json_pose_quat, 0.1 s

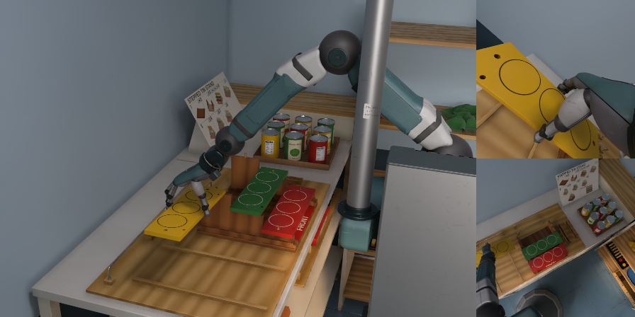R 18 628 207, -3 -1 -100, 0 100 -1, 93, tips 15 -7 124, 21 100 125, 4 101 125. Base. Camera -1229 61 969, 86 29 -41, 33 -94 1
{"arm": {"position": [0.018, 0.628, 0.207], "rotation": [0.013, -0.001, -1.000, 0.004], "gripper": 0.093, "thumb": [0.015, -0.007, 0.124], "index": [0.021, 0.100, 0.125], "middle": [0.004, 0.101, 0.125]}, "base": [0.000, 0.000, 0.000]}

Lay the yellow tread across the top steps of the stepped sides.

{"arm": {"position": [0.020, 0.628, 0.208], "rotation": [0.015, -0.001, -1.000, 0.004], "gripper": 0.078, "thumb": [0.016, 0.023, 0.127], "index": [0.020, 0.082, 0.128], "middle": [0.004, 0.091, 0.126]}, "base": [0.040, 0.000, 0.000]}
